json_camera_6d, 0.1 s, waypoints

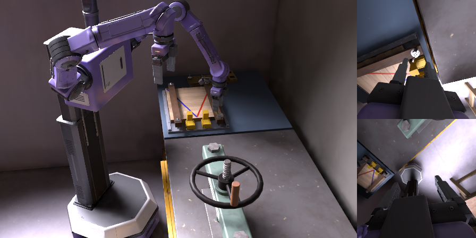R -48 -161 1370, 2 82 57, -40 53 -75, 94. L 199 -64 1951, 1 82 57, -44 52 -73, 45. Base. Camera 1197, -1 -82 -57
{"right": {"position": [-0.048, -0.161, 1.370], "rotation": [0.918, 0.214, -0.334, -0.397, 0.528, -0.751], "gripper": 0.094}, "left": {"position": [0.199, -0.064, 1.951], "rotation": [0.899, 0.245, -0.364, -0.439, 0.518, -0.735], "gripper": 0.045}, "base": [0.000, 0.000, 0.000]}

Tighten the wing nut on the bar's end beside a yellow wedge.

{"right": {"position": [-0.049, -0.161, 1.371], "rotation": [0.918, 0.215, -0.334, -0.397, 0.528, -0.751], "gripper": 0.094}, "left": {"position": [0.209, -0.056, 1.958], "rotation": [0.859, 0.285, -0.425, -0.512, 0.496, -0.701], "gripper": 0.045}, "base": [0.000, 0.000, -0.001]}
